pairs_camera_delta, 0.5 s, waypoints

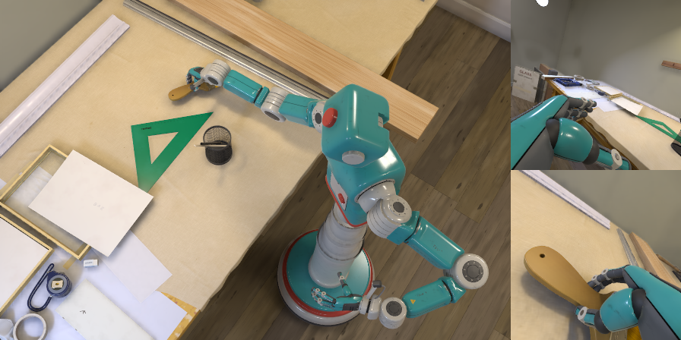R -200 -269 1786, -28 53 80, -53 -78 33, 21, tips 10 14 82, 15 45 83, 5 46 82, -6 26 38, -14 26 35. L 172 270 1344, -54 -61 58, 84 -42 34, 63, tips 10 8 81, 14 -69 82, 3 -70 83, -8 -70 80, -19 -69 68. Camera 1510, 0 -44 -90

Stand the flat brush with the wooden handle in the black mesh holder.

R: position x=-10 y=-9 z=-63 rotation rx=+13.6 ry=-8.7 rz=-12.6 grip=-15 thumb thumb_x=+2 thumb_y=+20 thumb_z=-7 index index_x=-1 index_y=-10 index_z=-3 middle middle_x=-1 middle_y=-9 middle_z=-3 ring ring_x=+0 ring_y=+0 ring_z=+0 little little_x=+0 little_y=+0 little_z=+0 | L: position x=+0 y=+0 z=+0 rotation rx=+0.0 ry=+0.2 rz=-0.1
